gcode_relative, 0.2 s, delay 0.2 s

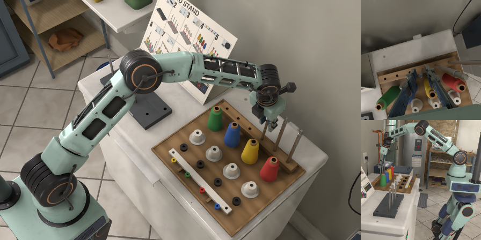R 686 -223 143, 25 -2 -97, -9 -100 0, 29. Base. Camera -35 -553 1209, 40 42 -82, 72 -70 -1

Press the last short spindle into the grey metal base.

G91 G1 X0.5 Y-0.3 Z-2.2 A0.0 B0.0 C0.0 S0.0
